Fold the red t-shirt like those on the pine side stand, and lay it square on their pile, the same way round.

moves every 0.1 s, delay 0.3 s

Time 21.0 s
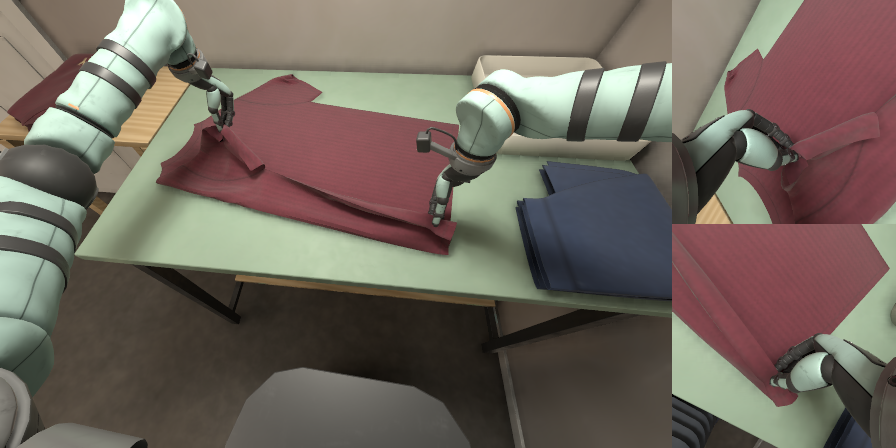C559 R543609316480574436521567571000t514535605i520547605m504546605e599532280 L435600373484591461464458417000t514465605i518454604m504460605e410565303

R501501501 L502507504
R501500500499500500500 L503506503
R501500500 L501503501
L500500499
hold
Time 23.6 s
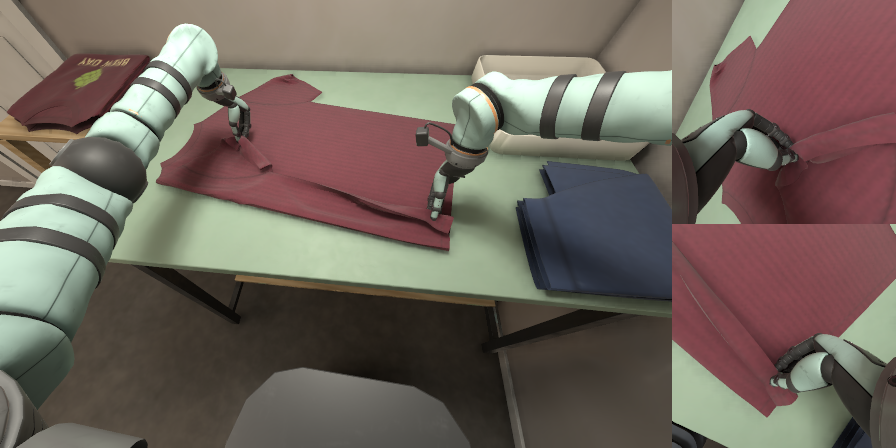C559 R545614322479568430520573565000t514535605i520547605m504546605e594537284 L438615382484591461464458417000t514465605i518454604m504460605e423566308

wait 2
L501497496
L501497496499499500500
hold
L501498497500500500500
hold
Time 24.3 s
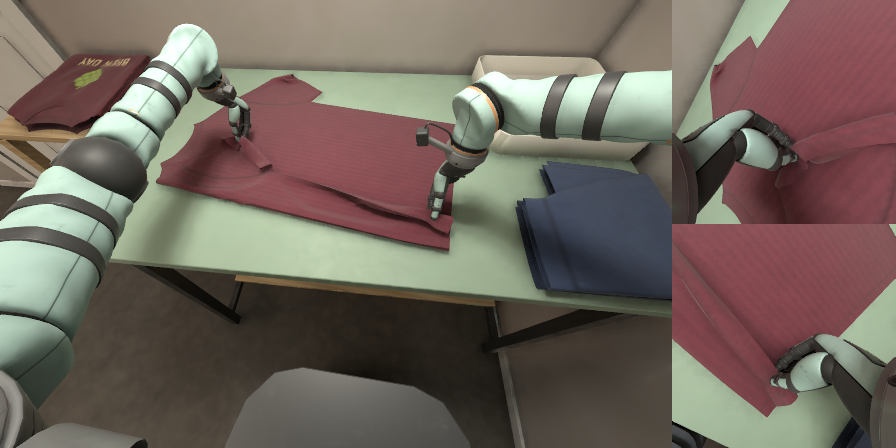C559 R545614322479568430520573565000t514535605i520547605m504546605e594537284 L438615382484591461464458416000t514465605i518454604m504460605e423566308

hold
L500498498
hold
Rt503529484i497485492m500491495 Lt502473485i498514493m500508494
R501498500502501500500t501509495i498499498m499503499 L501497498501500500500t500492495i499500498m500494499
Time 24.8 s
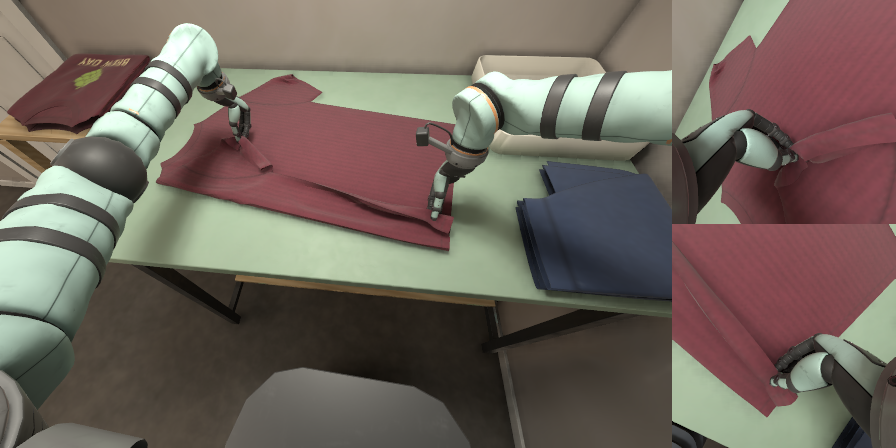C559 R545614322479568430520573565000t514535605i520547605m504546605e594537284 L438615382484590461465457417000t514465605i518454604m504460605e423566308

R501498500503501499500t499484500i498514501m499515500 L501497498502500499500t499515500i501485501m499482500
R500497500504500499500t499476500i499520501m499519500 L500497498503500499500t497525500i501482501m499473501
R500497500505500499500t499472500i498520501m500518500 L500497499503500499500t497528501i501481501m499479500
R500497500505500499500t500485500i499510500m500510500 L500497500503500499500t499515500i501490500m499487499
R501497500505500499500t500495500i499503500 L501497500503500499500m499496499
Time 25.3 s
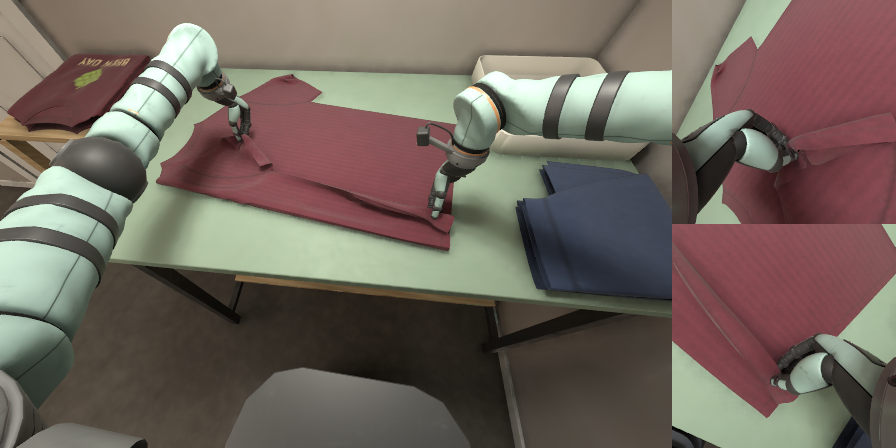C559 R545614323479570432521571567004t513534604i519551604m504551605e595537284 L438614382484591462465459416001t515465603i517449604m505454605e423566308

R501497501506500498500i500499500 L501497500503500499500
R501497500506500498500t500501500 L501496500503500499500i500501500
R501497500505500498500 L500497499503500499500
R501497500505500499500 L500497499503500499500t500499500
R501497501505500499500 L501497500503500498500
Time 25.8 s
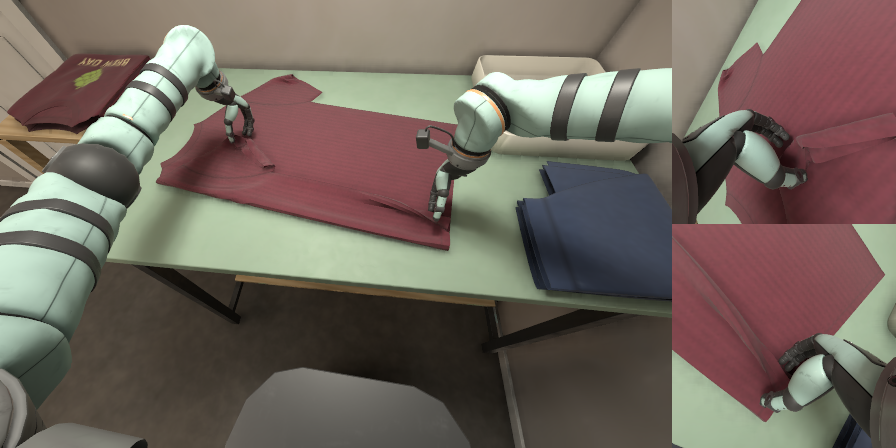C559 R545613324481577439523564574045t513510605i517568606m504568605e596535282 L438614383486593467464464414045t513490604i518432605m503432605e420568306

R501497500505500499500 L501497500
R500498500504500499500 L500497499502500499500
R500498500502500499500
L501498498501500500500
hold
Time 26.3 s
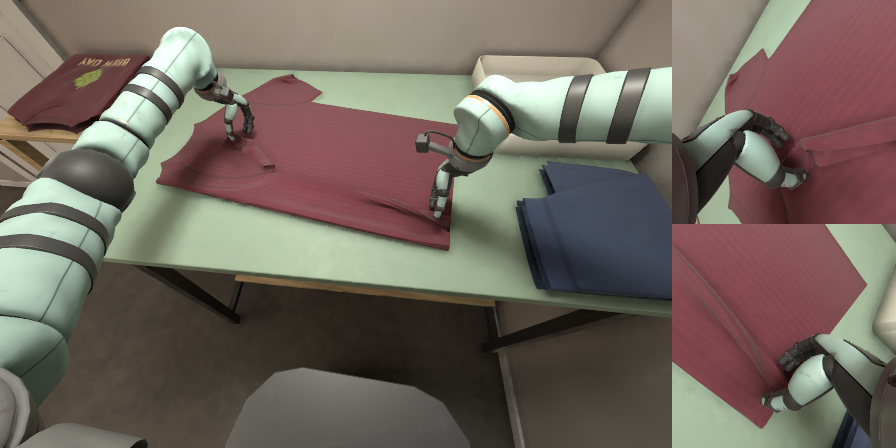C559 R546613325483583447524556580044t513511605i517568606m504568605e598533281 L438613385488595472463469412044t513489604i518433605m503432605e418569306

hold
hold
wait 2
R500499498503500499500 L500498496502500499500
R500498497506500498500 L499498493504500498500
R499498496507500498500 L499498491504500498500
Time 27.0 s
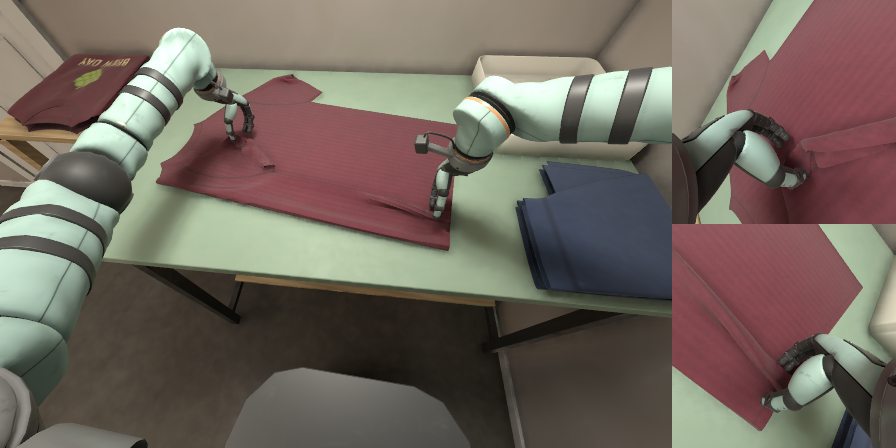C559 R546613325484584449525554580044t513511605i517568606m504568605e598533281 L438613385489596473463471412044t513489604i518433605m503432605e417569305

R498498496508500498500 L499498491505500498500
R499498496509500498500 L499498491505500498500
R500498496509500497500 L500498491506500497500
R499498497509500497500 L499498492506500497500
R499498497510500497500e497493500 L499498492506500497500
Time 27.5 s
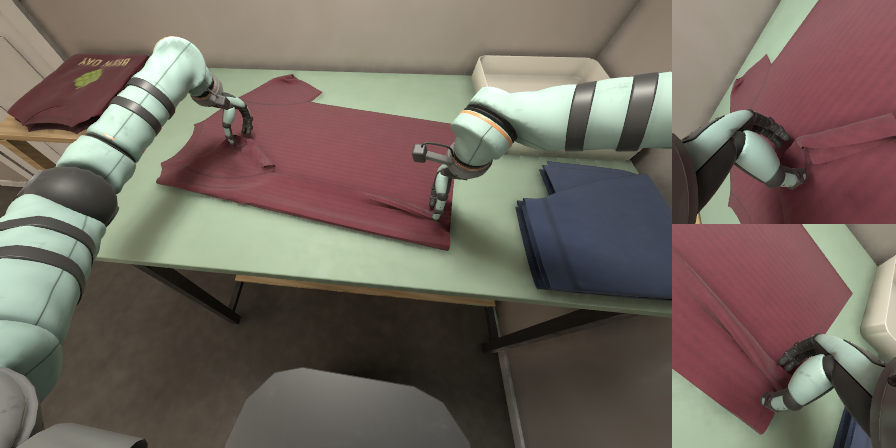C559 R545613325487590458526544586044t513511605i517568606m504568605e599531280 L438613382491598480462478410044t513489604i518433605m503432605e410573301

R499498497511500497500 L500498492507500497500
R499498496511500496500 L499498493508500497500
R499499496511500496500 L500498494508501496500
R500499497512500496500 L500499494508501496500
R500499497513500496500 L499499495509500496500
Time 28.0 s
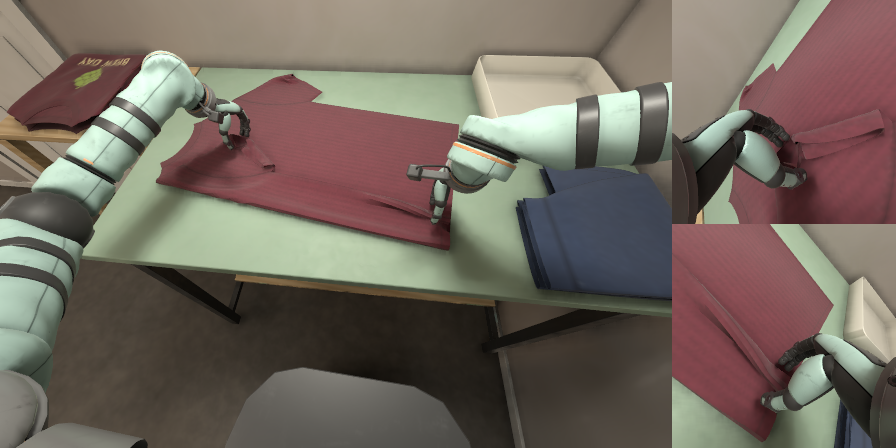C559 R545613324492597476528526592044t513511605i517568606m504568605e599527279 L438613379496600492461491408044t513489604i518433605m503432605e401577294

R500500497513500496500 L500499496509500496500
R500503499514500496500 L501501498510500496500
R499506500515499496500e482498510 L502504499511500495500
R498506501511499497500e466485512 L503504501509500496500
R501503503507500498500e461477510 L504502503506500498500
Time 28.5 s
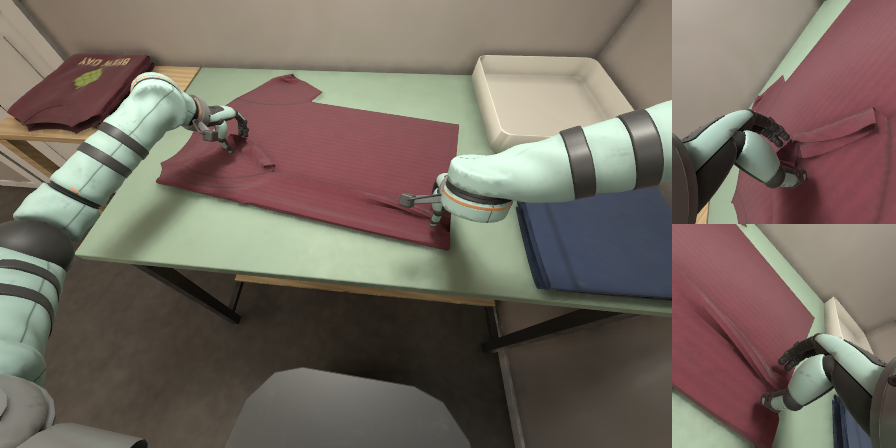C559 R545613324500600499530501595044t513511605i517568606m504568605e596526280 L438613377504600509461509409044t513489604i518433605m503432605e395582287

R504500506 L506501505503500499500
R504498508e493497501 L508499507
R505500508 L510498510
R505499509 L510497512
R504498510 L510498512
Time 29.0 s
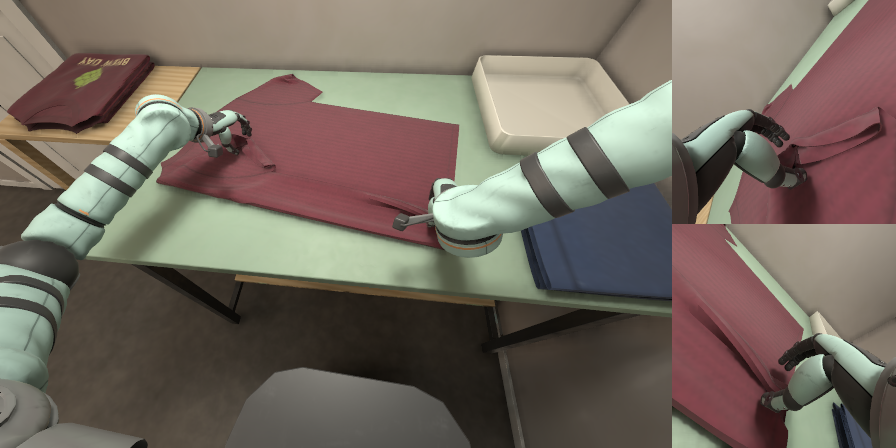C559 R546616327505598517528482594044t513511605i517568606m504568605e584520285 L440615379510597522462524411044t513489604i518433605m503432605e395587283

R503498510 L510498512
R504499509 L509497512
R504499509 L509498511
R504499508 L509498510
R504498508 L508497509
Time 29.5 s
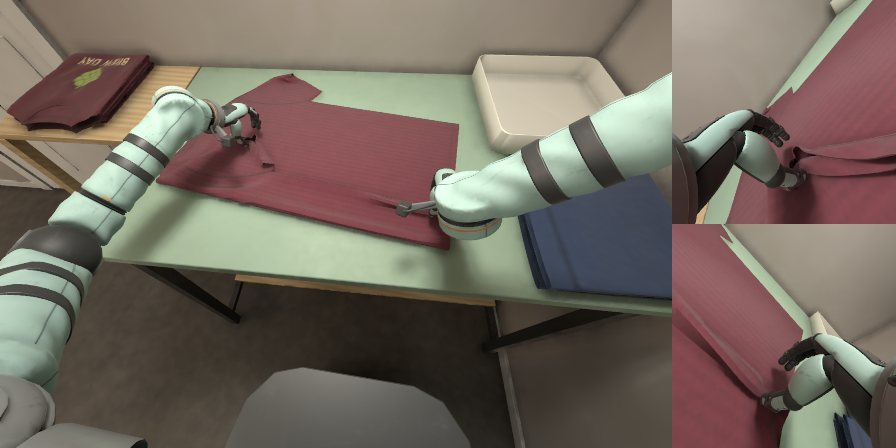C559 R547616332505599517529483594044t513511605i517568606m504568605e583520284 L444615386510597522462524411044t513489604i518433605m503432605e401587289

R503498508 L508498509
R503498508 L508498509
R503499507 L507498508
R503498507 L507498508
R502498507 L506497508
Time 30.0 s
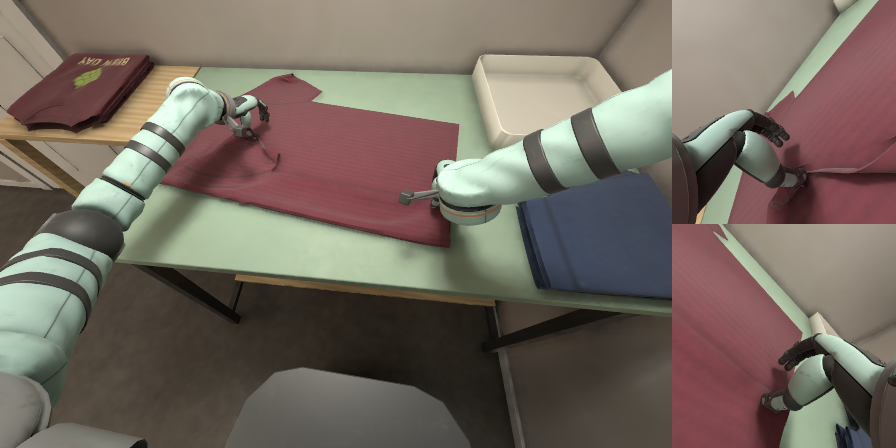C559 R549616337505599516529483594044t513511605i517568606m504568605e584521284 L449615393510597522462524411044t513489604i518433605m503432605e408585294

R502498506 L506498507
R503499506 L507498507
R503499506 L506498506
R502498505 L506497506
R502498504 L505497505
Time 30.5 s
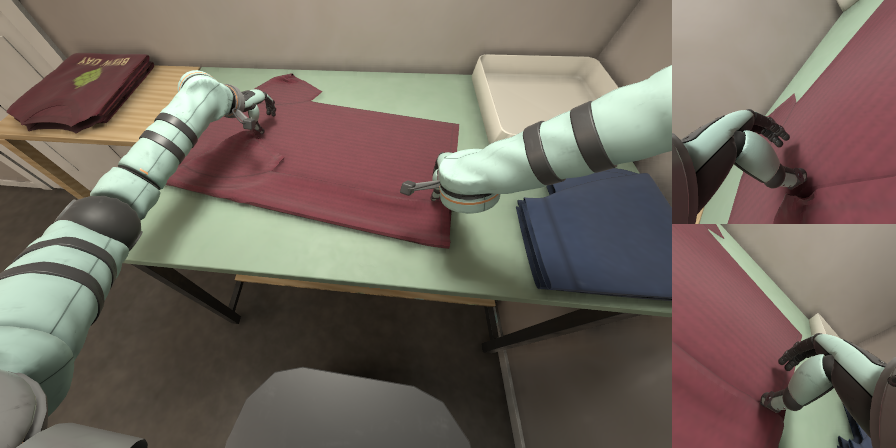C559 R550615342505599516529483594044t513511605i517568606m504568605e584522285 L452615398510597522462524411044t513489604i518433605m503432605e414583298

R502499504 L504497504
R502499503 L504498503
R501498501
L501498499
L500498499
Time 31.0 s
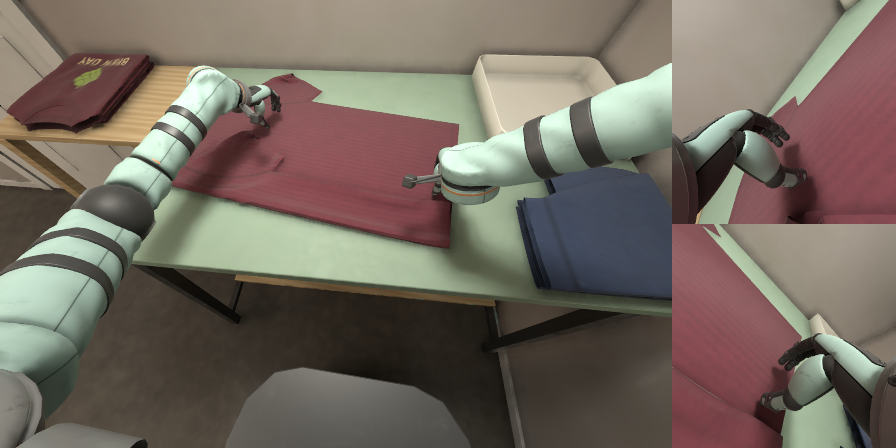C559 R551616345505599517529483594044t513511605i517568606m504568605e585523285 L455615402510597522462524411044t513489604i518433605m503432605e419581301

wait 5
L500498499
hold
L500498498
hold
hold
